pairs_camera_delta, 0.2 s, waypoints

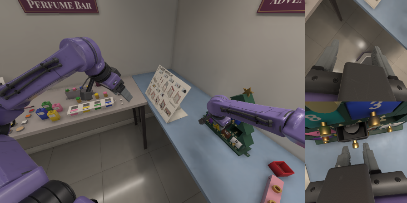R 380 135 633, 44 57 69, 39 57 -72, 30. L -129 -31 470, 28 46 84, 80 37 -47, 72. Base. Camera 1468, 0 -78 -62

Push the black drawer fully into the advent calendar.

R: position x=+6 y=+0 z=+2 | L: position x=+0 y=+0 z=+0 | base forward=+0 left=+0 turn_left=+0.0
